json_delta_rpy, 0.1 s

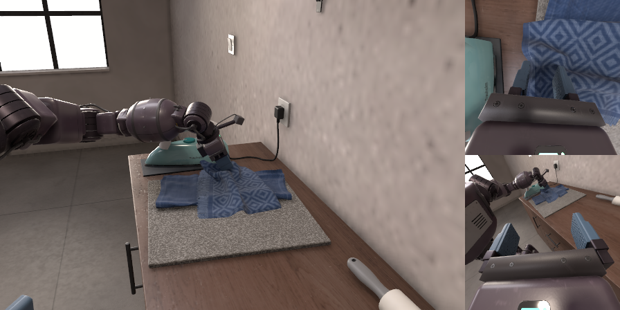R 537 -61 1164, -25 97 -7, 97 24 -8, 94. L 327 744 934, 26 42 -87, 64 -75 -16, 42. Camera 832 -159 1395, -43 81 -39, 88 47 1

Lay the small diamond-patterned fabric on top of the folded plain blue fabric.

{"left": {"position": {"x": 1.4, "y": -1.7, "z": 12.0}, "rotation": {"roll": -0.2, "pitch": -0.2, "yaw": 0.2}, "grip": 0.48}}
